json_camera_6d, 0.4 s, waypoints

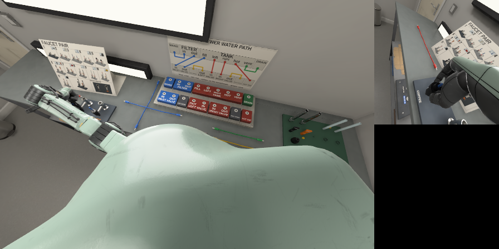R -685 -115 764, 0 40 91, -50 -79 35, 17, tips 17 32 149, 22 82 150, 8 53 87, -13 49 78. Base. Camera 1641, 0 -41 -91
{"arm": {"position": [-0.685, -0.115, 0.764], "rotation": [-0.867, 0.455, -0.203, -0.498, -0.793, 0.350], "gripper": 0.017, "thumb": [0.017, 0.032, 0.149], "index": [0.022, 0.082, 0.150], "middle": [0.008, 0.053, 0.087], "ring": [-0.013, 0.049, 0.078]}, "base": [0.000, 0.000, 0.000]}

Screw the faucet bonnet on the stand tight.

{"arm": {"position": [-0.685, -0.115, 0.764], "rotation": [-0.867, 0.454, -0.203, -0.498, -0.793, 0.351], "gripper": 0.024, "thumb": [0.015, 0.027, 0.148], "index": [0.025, 0.085, 0.150], "middle": [0.008, 0.053, 0.086], "ring": [-0.013, 0.049, 0.078]}, "base": [0.000, 0.000, 0.000]}
